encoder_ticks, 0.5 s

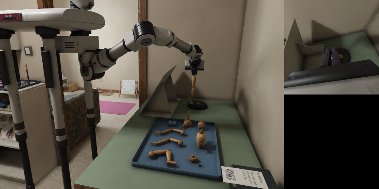R joints 18 123 -115 88 -8 36 -63, 762 375 238, 0 76 -65, 100 -1 -1, 7. Torso joints 668. Base. Camera 786 -991 477, -25 93 -28, 96 26 -1
2256,3443,745,3048,1963,2454,1328,7,668,0,0,2048

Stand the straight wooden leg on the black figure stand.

2189,3353,775,2920,1841,2503,1393,0,669,0,0,2048
